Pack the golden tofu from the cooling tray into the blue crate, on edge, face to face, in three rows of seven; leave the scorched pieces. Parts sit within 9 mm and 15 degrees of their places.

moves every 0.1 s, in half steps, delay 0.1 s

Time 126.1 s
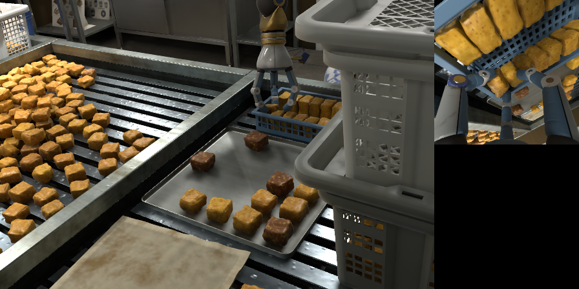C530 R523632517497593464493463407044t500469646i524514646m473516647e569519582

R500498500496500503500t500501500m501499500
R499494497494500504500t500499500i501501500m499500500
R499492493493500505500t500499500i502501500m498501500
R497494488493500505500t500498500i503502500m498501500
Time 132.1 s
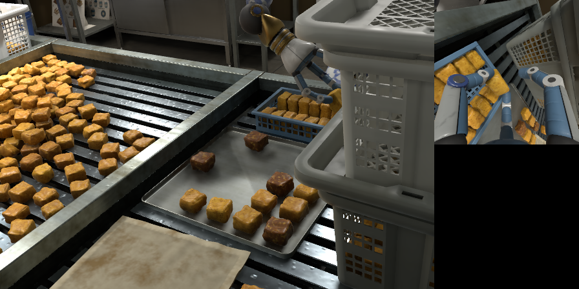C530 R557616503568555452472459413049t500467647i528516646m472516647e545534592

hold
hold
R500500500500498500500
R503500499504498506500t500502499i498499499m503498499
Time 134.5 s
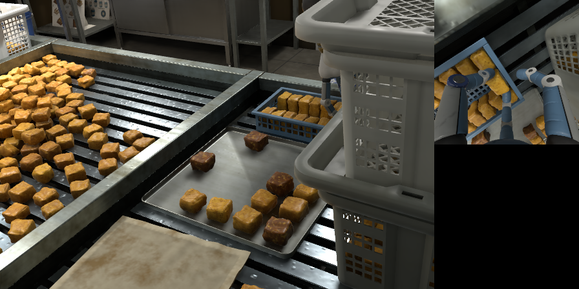C530 R564629498527595482489485402045t500468646i525514645m473516647e570520570

Rt500497500i503502500m498501500
Rt500497500i503502500m497501500
Rt500495500i503502500m497502500
hold
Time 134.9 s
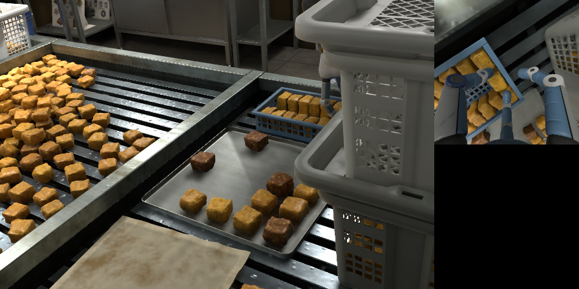C530 R564629498527595482489485402052t500465646i528516645m470518647e570520570

Rt500496500
Rt500497500
hold
R500498500t500499500
R497484496
R495462493498502499500t500502500i502501500m499500499
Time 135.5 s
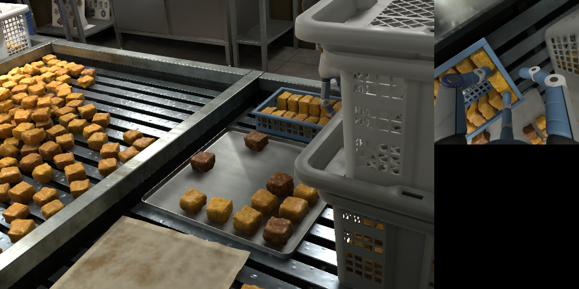C530 R564627498527595482489485402056t500461646i529517645m469519647e571519571

R483460472498506499500i502501501m498500500
R461478437499508497500i503502501
R444494413499508497500t500500501
R438500406498508499500
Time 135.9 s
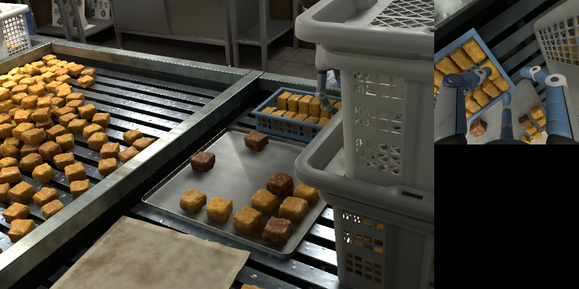C530 R558622488527594481485484402058t500463646i532518646m468518647e563523566

R438502402496510498500
R437506401496512498500
R437506401496512500500
R437508401496510500500
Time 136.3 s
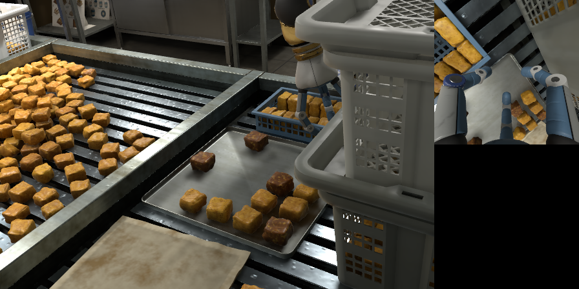C530 R544623467527594478477484404059t500462647i532519646m468518647e551536551

R438518406496510500500
R446528414496510500500
R456530430496508500500
R467528449497506501500
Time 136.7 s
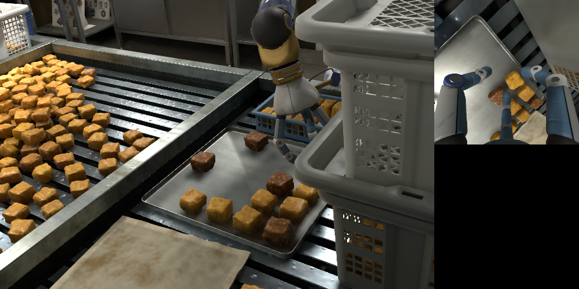C530 R531627447527593475471483406059t500462647i532519646m468519647e545552535

R482520469497506501500
R493508488
hold
hold
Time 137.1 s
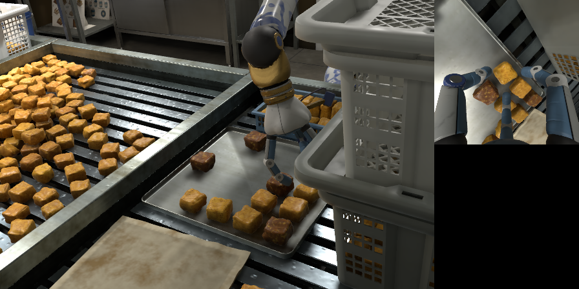C530 R528631442526593473468482407059t500462647i532519646m468519647e544557532

hold
R501512498500498500500
R502524496500496500500
R503528495500496500500e491518496
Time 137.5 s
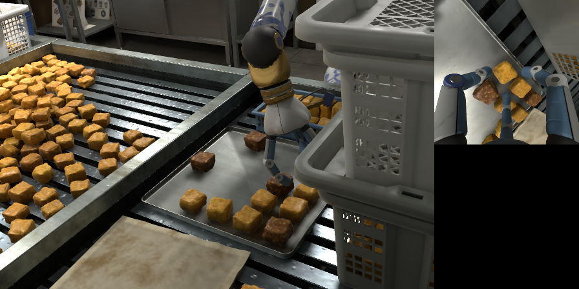C530 R528633442526593473469482407059t500462647i532519646m468519647e544558531

R505526494
R508522493500498500500
R508514493
R504506495
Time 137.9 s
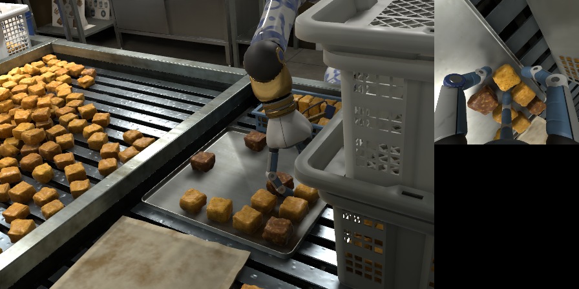C530 R529638440527593474471482406059t500462647i532519646m468519647e543561530

hold
hold
Rt500503500i498499500m502499500
R500500500t500506500i496498500m504498500
Rm504498500
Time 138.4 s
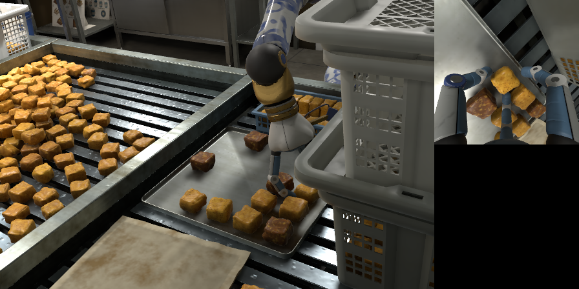C530 R530638440527593474471482406055t500465647i531518646m469518647e543561530

Rt500504500i496498500m504498500
Rt500501500i499499500m501499500
Rt500501499
R500496500
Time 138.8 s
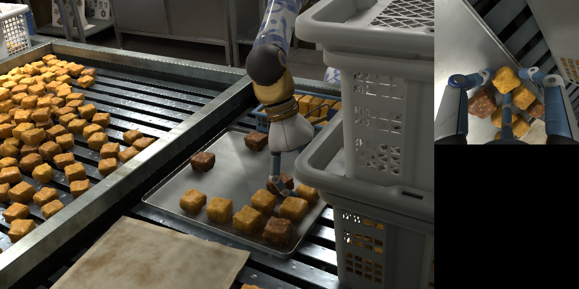C530 R530639440527593474471482406050t500467647i528516646m471517647e543561529

R499482502
R497464505498498499500
R495444506495498496500m501498499
R494430513495498493500t500501500
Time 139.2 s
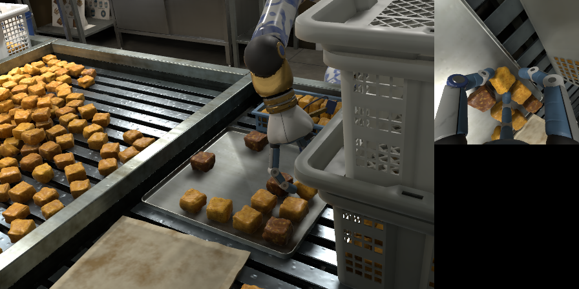C530 R529631440528592472471481406050t500468646i528516646m471517647e544558531

R503430539491496491500
R516438568488494488500m501499500
R527454588485494484500
R533472598484492481500
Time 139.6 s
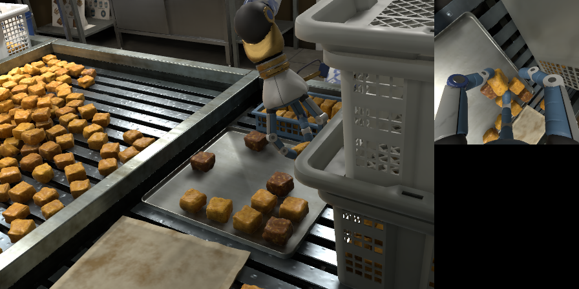C530 R533617456538585464472473408049t500468646i528516646m471517647e542546548

R534484605485492480500e486462613
R533494607486492478500
R535502608484490477500
R536506606484490479500
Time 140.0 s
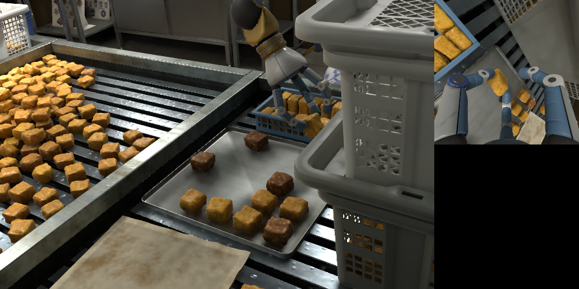C530 R540615476551575457473467410049t500468646i528516646m471517647e540539572

R534508605485490480500
R533508602486490478500
R530506590488492479500
R525506578491494482500m502499500
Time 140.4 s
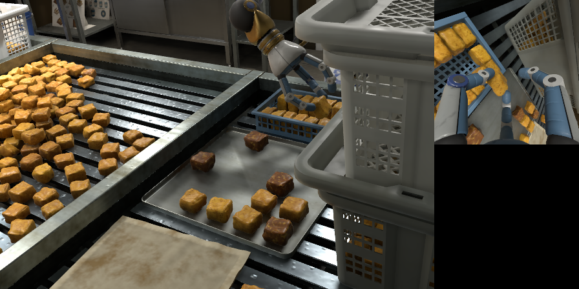C530 R548616497563562453472461412049t500468646i528516646m471517647e540539592

R520506560493494488500
R515504543495494491500
R508502521498496495500
hold
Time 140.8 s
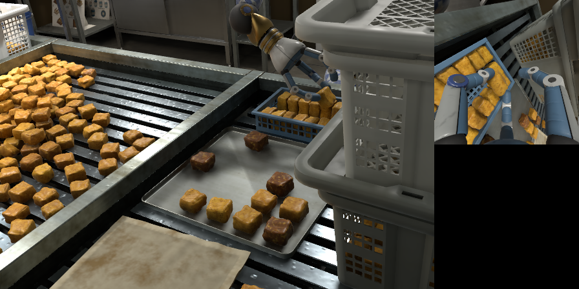C530 R551616507568555452473459413049t500468646i528516646m472517647e540540599

Rm501499499
R500500500
hold
hold
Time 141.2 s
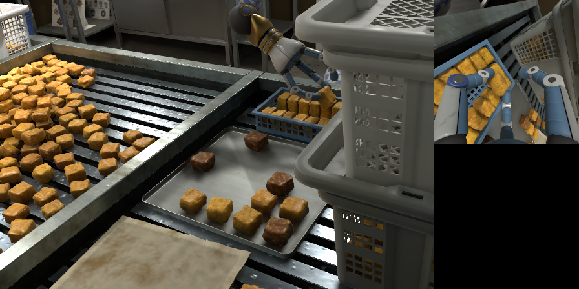C530 R551616507569555452473459413049t500468646i528516646m472517646e540540599

R504502497508500511500t500503499i498499499m502498499
R510504494516500521500
R515506492519500529500
R512510493520500532500m502498500
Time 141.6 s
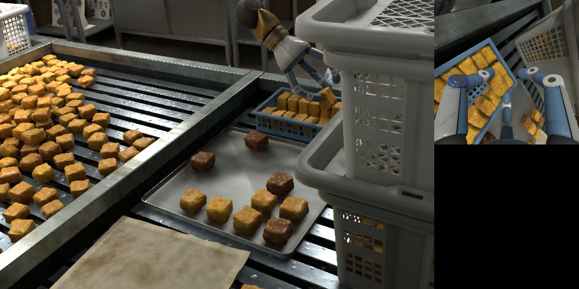C530 R553618506560568459478464409047t500468646i527515645m472516646e547533594

R513510491522502533500t500502500
R514512489523502531500
R516514490523500531500
R515518492522500533500t500502500i499499500m503497499
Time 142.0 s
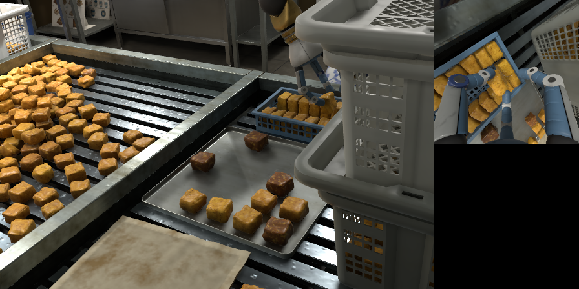C530 R555622504538589474486478404046t500469646i526515645m472516646e561523583

R516522490521500530500
R514526489518500527500
R511526492513500519500t500503499i499500500
R510520494506500510500
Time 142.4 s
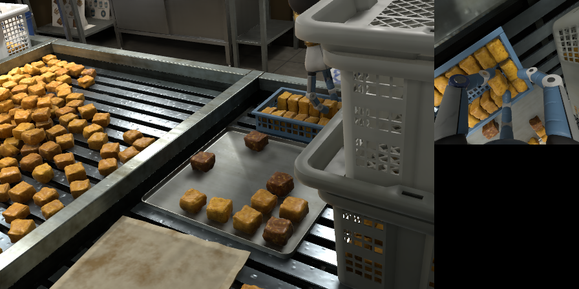C530 R558628503523596484489487402045t500469647i526514645m473516646e568520574

R504512497503500504500
R500504500
hold
hold
hold
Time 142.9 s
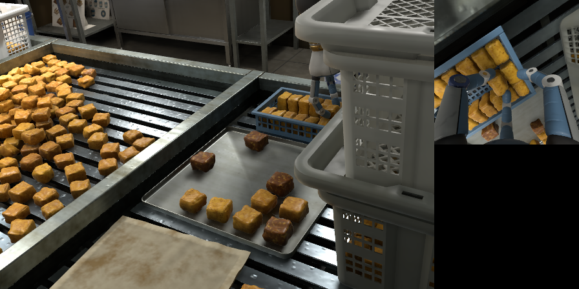C530 R558629503522597486489488401045t500469646i525515645m473516646e568520573

Rt500501500m501499500
R500498500t500499500m499500500
Rt500498500i501501500m499501500
Rt500498500i502501500m498501500
Rt500497500i503502500m498501500
Rt500495500i504502500m496502500
Rt500495500
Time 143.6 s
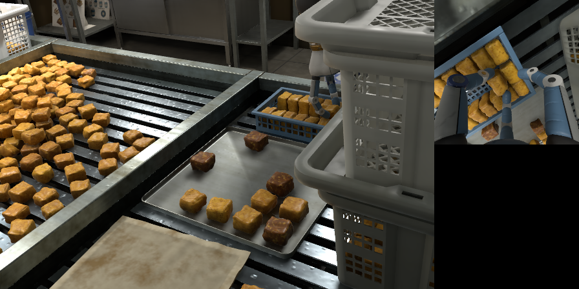C530 R558629502522597486489488401050t500467646i527516645m471517647e568520573

Rt500495500m498501500
hold
hold
R500498500
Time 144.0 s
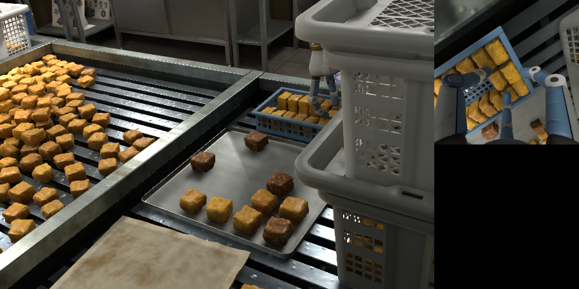C530 R558629503522597486489488401056t500462646i530517645m469518646e568520573

R500494500500502500500
R496476498495508496500t500501500i501501500
R487462494491516491500i502501501
R466466479487526485500i502501501m499500500
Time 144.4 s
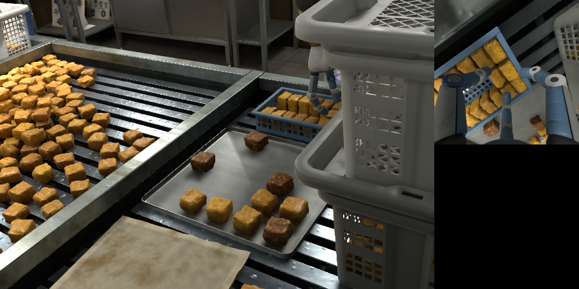C530 R556623501524595479479484404057t500462646i531518646m468519646e571519575

R442480463484534481500i502501501
R429492455480538482500e432530516
R424498450477540483500
R420500449476540486500
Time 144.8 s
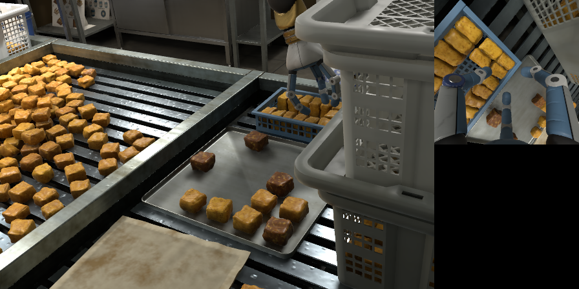C530 R542621492528588461453477415058t500463646i532519647m468519646e558525578

R419502446477540489500
R419502446479542492500
R420502444482546496500
R420502444486546498500
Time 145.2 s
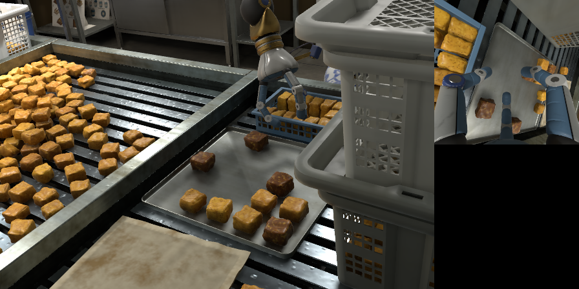C530 R522621477516578439425470442058t500463646i532519647m468519646e548531578

R421500442491548500500
R420500440496548503500
R422502441499548502500
R422504441502548501500
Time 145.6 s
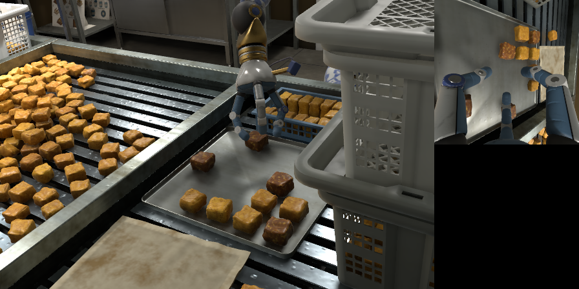C530 R506622466496577436410469468058t500463646i532519647m468519646e547534566

R423504439504548502500
R423510439505548503500
R425516440508548502500
R429520444509546500500
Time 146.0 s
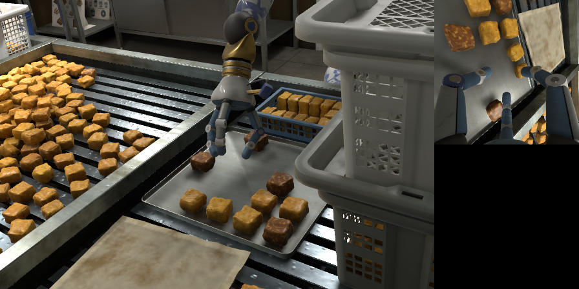C530 R487626453476580445404471500058t500463646i532519647m468519646e551540544

R440522449507540499500
R452520461505530498500
R467514471504522500500
R483506485504512502500
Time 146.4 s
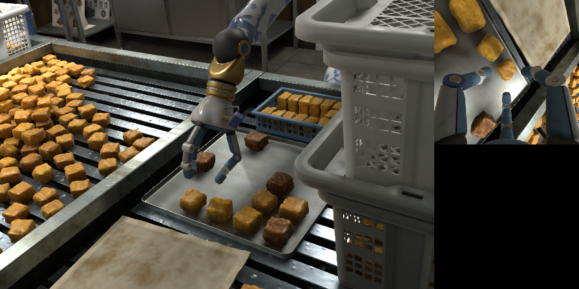C530 R476630445466583457406473521058t500463646i532519647m468519646e552552528

hold
hold
hold
R497512496
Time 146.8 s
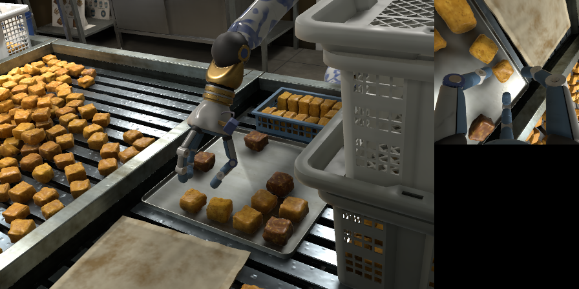C530 R476630445465583458407472523058t500463646i532519647m468519646e552554527

R495524493
R492530489
R490528489
R490522489
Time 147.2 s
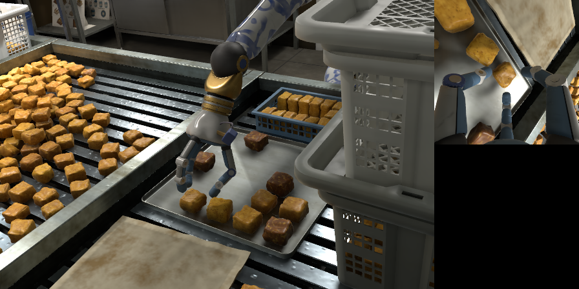C530 R474636442465584458407472522058t500463646i532519647m468519646e550559525

R492514489
R495506493
hold
hold
